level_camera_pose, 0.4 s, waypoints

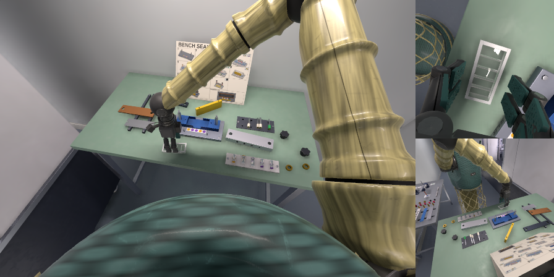R -157 635 440, 0 100 0, 3 0 100, 68. Base. Head -3 54. Camera 695, 0 81 59, 100 0 0
R461659360500600500503500600068 B500500500 E500500

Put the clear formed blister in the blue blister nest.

R460666360500600500503500600068
